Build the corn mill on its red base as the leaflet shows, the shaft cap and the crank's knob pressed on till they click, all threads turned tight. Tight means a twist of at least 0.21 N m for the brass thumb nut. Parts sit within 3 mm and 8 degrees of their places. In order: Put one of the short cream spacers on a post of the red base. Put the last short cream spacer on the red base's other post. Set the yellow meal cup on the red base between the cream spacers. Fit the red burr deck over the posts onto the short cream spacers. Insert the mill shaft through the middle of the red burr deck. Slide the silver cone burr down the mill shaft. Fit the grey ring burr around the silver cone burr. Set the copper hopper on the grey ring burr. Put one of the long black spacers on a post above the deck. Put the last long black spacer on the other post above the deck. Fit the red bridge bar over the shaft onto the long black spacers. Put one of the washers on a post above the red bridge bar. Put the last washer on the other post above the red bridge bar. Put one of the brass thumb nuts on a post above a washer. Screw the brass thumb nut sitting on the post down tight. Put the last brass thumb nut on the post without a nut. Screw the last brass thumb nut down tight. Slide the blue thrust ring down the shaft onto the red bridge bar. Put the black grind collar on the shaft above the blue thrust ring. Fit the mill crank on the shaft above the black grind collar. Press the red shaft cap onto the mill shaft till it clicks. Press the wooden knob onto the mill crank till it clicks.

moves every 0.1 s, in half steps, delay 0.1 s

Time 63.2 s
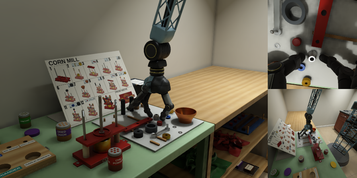C517 R525601495500600500420500560038t500468675i530625657m500529678r470625657e558426460

hold
Rt500503500m500497500
Rt500504500m500496500
hold
Rt500504500m500496500
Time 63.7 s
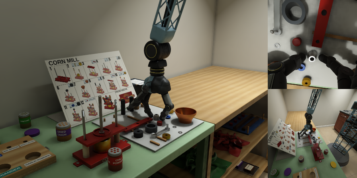C517 R525601495500600500420500560033t500470675i530625657m500527678r470625657e558426460

R500502500t500504500m500496500
Rt500504500m500496500
Rt500504500m500496500
Rt500504500m500500501
Rt500502500m500496499r500499501
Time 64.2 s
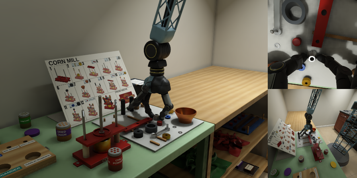C517 R525601495500600500420500560025t500474676i530625657m500523678r470625657e558426460

Rt500503499i500498502m500493498r500495504
R500492500t500505498i500496503m500491497r500494505
R500474500i500496504m500492498r500494505
R499450498i500497503m500494498r500494505
R496426495t500504499i500495504m500496499r500495504
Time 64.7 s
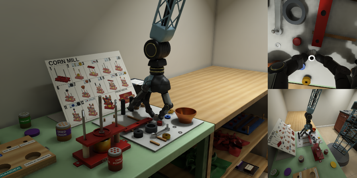C517 R525599495500600500420500560018t500477675i530621660m500518677r470619661e558424459

R486416480t500505499i500497502m500495499r500495503
R468420461t500505499i500498501m500494498r500496503
R452432439t500506498i500501499m500492497r500495503
R441440428499498498500t500507498m500490496r500495503
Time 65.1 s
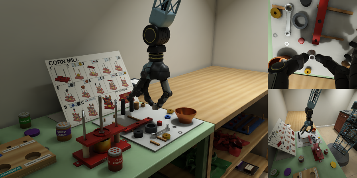C517 R522584491500600500420499560017t500478675i530613667m500518677r470613666e559411454

R439446422i500503498m500489496r500495503
R438450421500498500500t500508498i500502498m500488496r500496503
R440450420498498501500t500508497i500501499m500487495r500495503e470456449
R439450422t500510497m500486495r500495503e474458448
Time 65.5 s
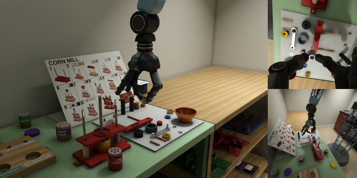C517 R510573476500600501419500559016t500478675i530613667m500517677r470607670e550400442

R439448422500498500500i500495503m500484494r500495502e473460446
R437450421500496500500t500511496i500494504m500483493r500496502e469460441
R437450421t500512496i500493504m500482493r500496502e471462440
R439450422i500493504m500481492r500496502
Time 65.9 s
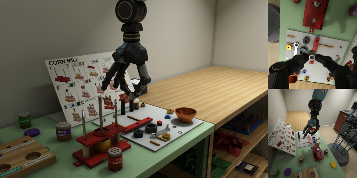C517 R498562460500600501418499558015t500479675i530609669m500517677r470601673e544391431

R441450422i500494503r500496502
R438448421500498500500i500494503r500496502
R440452424i500494503
R443458427
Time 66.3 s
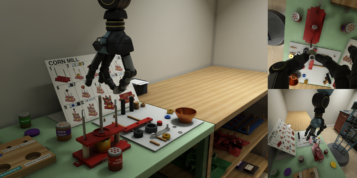C517 R485552445500600501418499557015t500479675i530601673m500517677r470597675e539384418

R452472441497498499500i500495502
R467492457
R481504477
R492506490
